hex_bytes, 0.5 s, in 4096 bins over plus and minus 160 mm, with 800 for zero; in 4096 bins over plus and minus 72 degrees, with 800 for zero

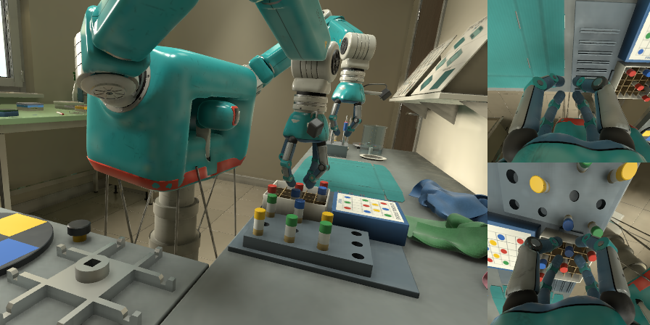R 119 147 553, -1 100 0, -66 0 75, 30, tips 0 -22 123, 22 0 123, 0 22 123, -22 0 123. L 273 73 811, -2 100 0, 47 1 -88, 21, tips 0 17 123, 17 0 123, 0 -17 123, -17 0 123. Base. Camera 250, 2 22 98, 100 -8 0

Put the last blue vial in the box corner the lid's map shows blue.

8D971C8A58017F67FEC1E800800800800800800800800800800800800800800800800800800D55800800800800800800800800800800800800800800800
